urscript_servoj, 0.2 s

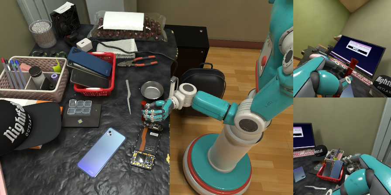R joints 84 44 -37 90 -89 71 -128, 422 -96 344, -5 79 -61, 99 10 5, 63, tips 10 -8 81, 14 69 82, 3 70 83, -8 70 80, -19 69 68. L joints 11 6 -15 86 85 71 -6, 393 233 93, 94 33 3, 33 -91 -26, 6, tips 13 -25 81, 13 -42 84, 2 -40 83, -9 -39 81, -14 -26 40. Torso joints 298. Camera 300 585 632, 15 -59 -80, -96 -27 2
servoj([1.4635, 0.7726, -0.6523, 1.5793, -1.5518, 1.2457, -2.2366]) # right
rq_move(0) # right
set_thumb([0.010, -0.008, 0.081]) # right
set_index([0.014, 0.069, 0.082]) # right
set_middle([0.003, 0.070, 0.083]) # right
set_ring([-0.008, 0.070, 0.080]) # right
set_little([-0.019, 0.069, 0.068]) # right
servoj([0.1902, 0.0995, -0.2659, 1.5063, 1.4828, 1.2385, -0.1104]) # left
rq_move(230) # left
set_thumb([0.013, -0.025, 0.081]) # left
set_index([0.013, -0.042, 0.084]) # left
set_middle([0.002, -0.040, 0.083]) # left
set_ring([-0.009, -0.039, 0.081]) # left
set_little([-0.014, -0.026, 0.040]) # left
set_torso([0.298])

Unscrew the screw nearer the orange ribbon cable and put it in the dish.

servoj([1.4620, 0.7732, -0.6522, 1.5802, -1.5517, 1.2448, -2.2369]) # right
servoj([0.2832, 0.0598, -0.2972, 1.3837, 1.4792, 1.3978, -0.1191]) # left
rq_move(255) # left
set_thumb([0.011, -0.039, 0.075]) # left
set_index([0.013, -0.032, 0.081]) # left
set_middle([0.003, -0.035, 0.081]) # left
set_ring([-0.008, -0.038, 0.080]) # left
